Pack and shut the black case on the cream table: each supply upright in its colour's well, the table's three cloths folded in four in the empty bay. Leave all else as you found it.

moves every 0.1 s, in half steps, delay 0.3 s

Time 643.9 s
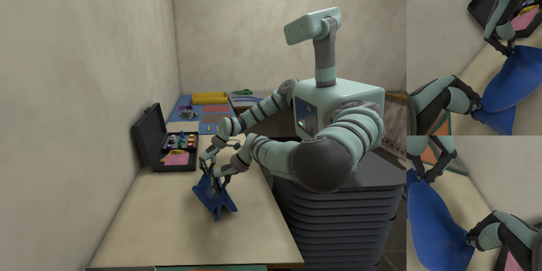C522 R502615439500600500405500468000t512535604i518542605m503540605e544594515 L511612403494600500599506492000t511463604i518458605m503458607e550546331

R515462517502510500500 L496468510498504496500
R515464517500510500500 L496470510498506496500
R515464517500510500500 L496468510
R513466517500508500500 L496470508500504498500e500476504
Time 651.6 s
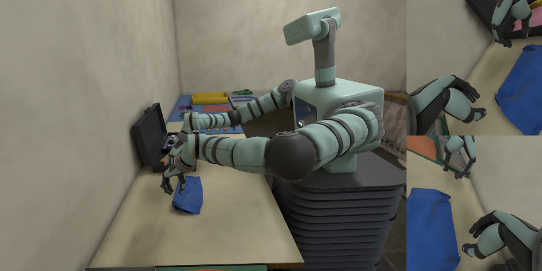C522 R471614447503600502420503440023t513522604i517557605m503557605e537584514 L474610401503600499596497472022t513478604i517443605m504443605e541547341

R519496483498468500500 L539480466500508502500
R519496485498468502500 L537478465500508502500
R519496485498468502500 L537478465500510500500
R517498485498468502500 L539480468500510500500
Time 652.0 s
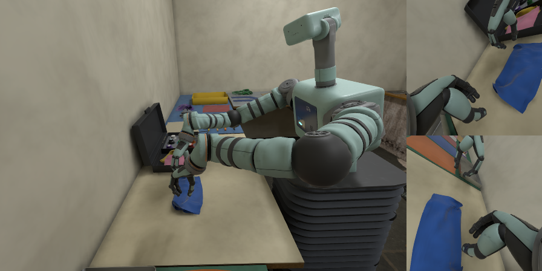C522 R475614443502600501437502422023t513522604i517557605m503557605e537584514 L482606393501600499594498465022t513478604i517443605m504443605e549544331

R517500485498470502500 L541480470502510500500
R519504485500470500500 L543480472500508500500
R519508485500468500500 L545480474500508500500
R519510485500468500500 L547480476500508500500
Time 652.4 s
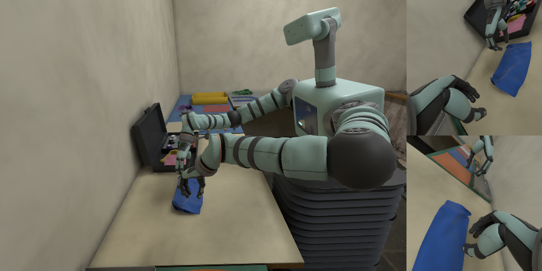C522 R478614440500600500458500409023t513522604i517557605m503557605e537584512 L490602385500600500591500459022t513478604i517443605m504443605e559540323

R517510487500468500500 L547482478500508500500
R516508489500472500500 L543484482500508500500
R514506491500476500500 L537486485500506498500
R510504492500482500500 L526488491500504498500
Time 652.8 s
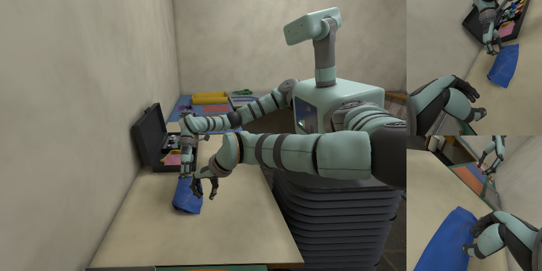C522 R481617436500600500482500402023t513522604i517557605m503557605e537584508 L500598379499600500588500453022t513478604i517443605m504443605e570536318

R506500496500490500500 L516492495
R504498500 L508496498
hold
hold
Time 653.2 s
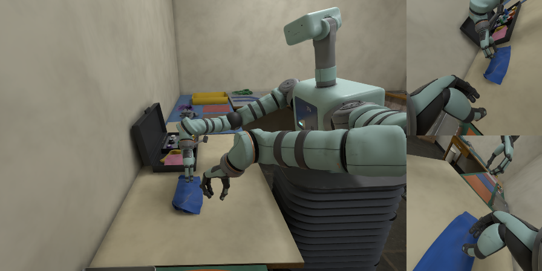C522 R484619433500600500498500400023t513522604i517557605m503557605e536584504 L507596376500600500586500450022t513478604i517443605m504443605e578533315

L502496502
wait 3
R504496504
hold
hold
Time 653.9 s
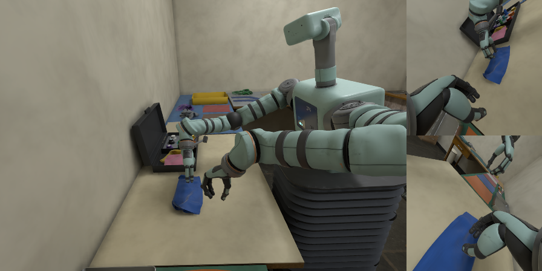C522 R484619433500600500499500400023t513522604i517557605m503557605e536584504 L507596376500600500586500450022t513478604i517443605m504443605e579533315

hold
R500502502t500494500i500506500m500506500
R498510500t500491500i500509500m500508500
R496520498498500500500
R494528498m500504500
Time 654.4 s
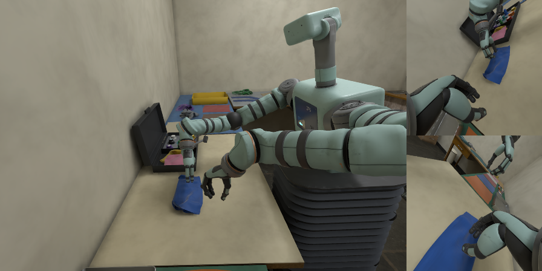C522 R484619434500600500499500400023t513522604i517557605m503557605e536584504 L507596376500600500586500450022t513478604i517443605m504443605e579533315

R494532500
R496534500
R498530500
R500526502
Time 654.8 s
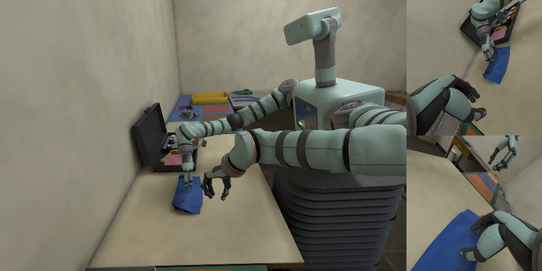C522 R482624433500600499499499400039t513513604i518566605m503565605e537585502 L507596376500600500586500450022t513478604i517443605m504443605e579533315

R502518502
R502508502
R502502502
hold
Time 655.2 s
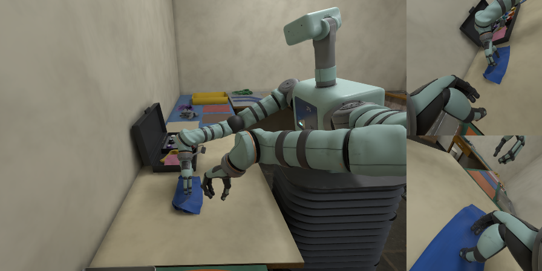C522 R482631433500600499499499400040t513513604i518566605m503566605e538587499 L507596376500600500586500450022t513478604i517443605m504443605e579533315

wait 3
R502498502
hold
R504498502
R504500502
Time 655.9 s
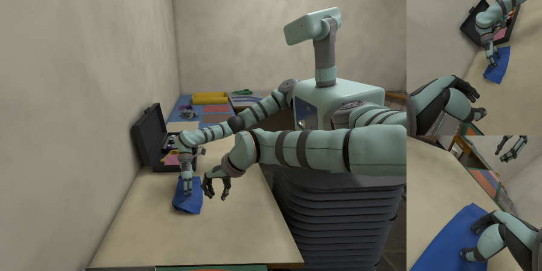C522 R481633433500600499499499400040t513513604i518566605m503566605e538587499 L507596376500600500586500450022t513478604i517443605m504443605e579533315

hold
R502498502
R502500502
hold
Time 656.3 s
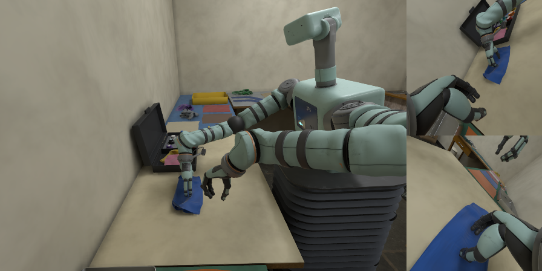C522 R481633433500600499499499400040t513513604i518566605m503566605e539588499 L507596376500600500586500450022t513478604i517443605m504443605e579533315

hold
R502500502
hold
hold
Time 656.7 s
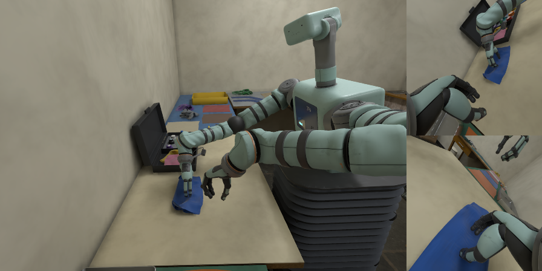C522 R481634433500600499499499400040t513513604i518566605m503566605e539588498 L507596376500600500586500450022t513478604i517443605m504443605e579533315

Rt500505500i500496500m500495500
hold
Rt500505500i500495500m500495500
R504500502t500505500i500496500m500495500
Ri500496500m500495500
Rt500504500i500496500m500495500
Rt500504500i500496500m500495500
